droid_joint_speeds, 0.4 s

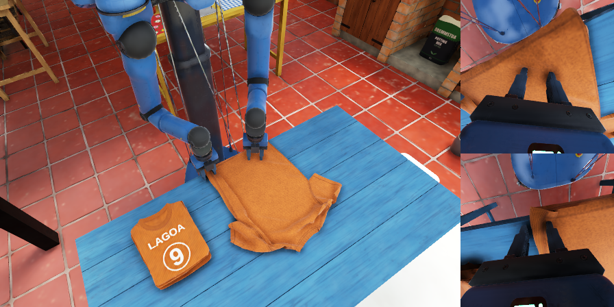R joints -15 -23 132 1 -109 16, 277 -160 796, 0 1 -100, 1 100 1, 36. L joints -36 -10 121 0 -111 2, 310 47 795, 0 0 -100, 57 82 0, 40. Torso joints 638. Base. Camera 863 -331 1676, -56 27 -79, 51 86 -7

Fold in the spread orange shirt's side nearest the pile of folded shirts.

[0.15, -0.02, 0.02, -0.01, 0.01, -0.15, 0.62, 0.00, 0.00, 0.00, 0.00, 0.00, 0.00, 0.57, 0.000, 0.000, 0.000, 0.000]
